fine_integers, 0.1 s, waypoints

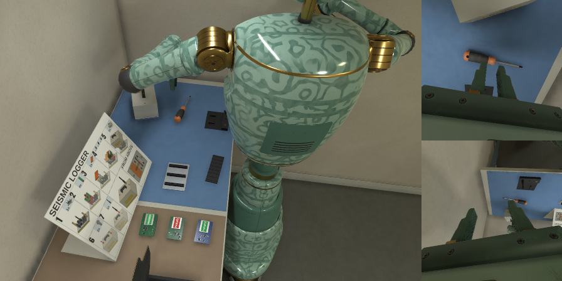R 397 -125 392, 24 47 -85, -97 1 -26, 58. L 354 388 154, 0 1 -100, 96 -29 0, 20. Base. Camera -752 301 1040, 66 -6 -75, -4 -100 5
39653,-12480,39169,-18912,17945,2091,5795,35405,38757,15445,-25160,-18708,-127,1955,0,0,0

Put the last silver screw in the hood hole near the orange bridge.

39635,-12497,39127,-18909,17944,2086,5795,31000,27913,13445,-23143,-21291,80,1954,4,-4,-10
